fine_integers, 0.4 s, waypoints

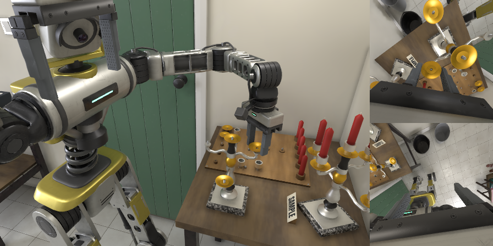R 286 -187 533, 0 0 -100, 0 -100 0, 110. L 464 194 221, 0 0 -100, -80 59 0, 47. Base. Camera 571 -433 648, -41 77 -50, 89 45 -3
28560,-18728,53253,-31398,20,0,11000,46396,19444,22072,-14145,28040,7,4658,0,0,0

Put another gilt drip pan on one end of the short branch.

28556,-18715,53256,-31398,18,0,11000,46404,19492,21195,-14144,28040,-35,4064,-9,-1,0
